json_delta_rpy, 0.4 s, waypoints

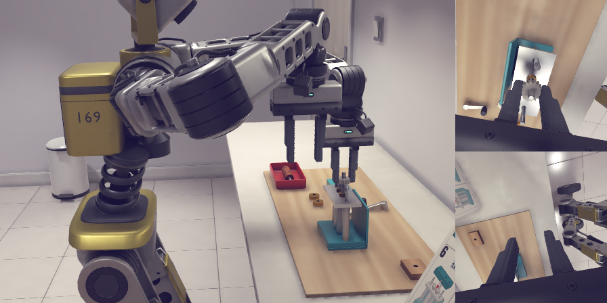R 317 -263 292, 0 0 -100, -100 1 0, 36. L 449 -23 162, 0 0 -100, -100 0 0, 24. Base. Camera 140 -1178 581, 5 96 -29, 100 -6 -3

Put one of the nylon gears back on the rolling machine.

{"right": {"position": {"x": -0.2, "y": 0.1, "z": -0.1}, "rotation": {"roll": -0.1, "pitch": -0.3, "yaw": -0.1}}, "left": {"position": {"x": 0.0, "y": 0.0, "z": -22.0}, "rotation": {"roll": 0.1, "pitch": 0.3, "yaw": -0.3}, "grip": 0.00}, "base": {"forward": 0.1, "left": 0.1, "turn_left": 0.0}}
